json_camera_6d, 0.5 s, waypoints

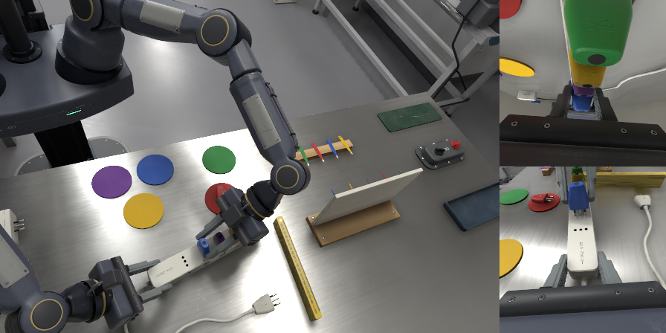R -184 223 682, 60 -2 80, 53 76 -38, 44. L -86 160 692, -74 63 23, 53 76 -38, 35. Camera 1589, 19 -54 -82
{"right": {"position": [-0.184, 0.223, 0.682], "rotation": [0.595, -0.654, -0.467, 0.530, 0.756, -0.383], "gripper": 0.044}, "left": {"position": [-0.086, 0.160, 0.692], "rotation": [0.412, 0.163, 0.897, 0.531, 0.756, -0.381], "gripper": 0.035}}

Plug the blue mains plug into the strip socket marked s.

{"right": {"position": [-0.184, 0.223, 0.682], "rotation": [0.592, -0.657, -0.467, 0.534, 0.754, -0.383], "gripper": 0.034}, "left": {"position": [-0.088, 0.164, 0.699], "rotation": [0.412, 0.161, 0.897, 0.533, 0.756, -0.381], "gripper": 0.025}}
